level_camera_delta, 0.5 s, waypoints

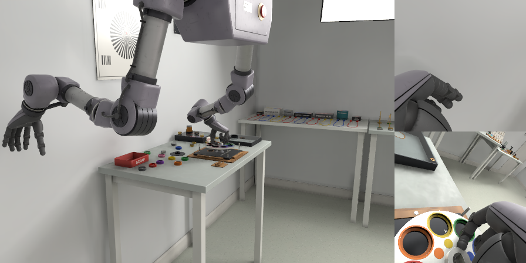R 117 381 1625, -1 100 -1, 98 1 19, 15, tips 16 26 109, 23 65 110, 5 45 63, -12 43 56, -28 41 51. L -521 244 995, 0 100 0, 83 0 -56, 96, tips 15 12 123, 26 -105 124, 5 -106 125, -16 -106 122, -40 -102 103. Base. Camera 434, 0 19 98, 100 0 0

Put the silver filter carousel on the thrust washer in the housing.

R500506500500500500485t504516494i499484492m500500500r500500500l500500500 L500500500 B500500500
